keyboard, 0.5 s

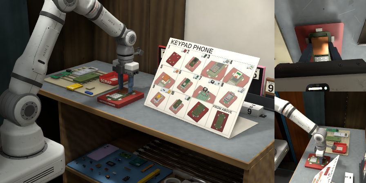R -46 622 1693, 0 100 0, 77 0 -63, 42. Camera 665, 0 35 94, 100 -1 0

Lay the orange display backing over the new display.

> f5 s1 x6
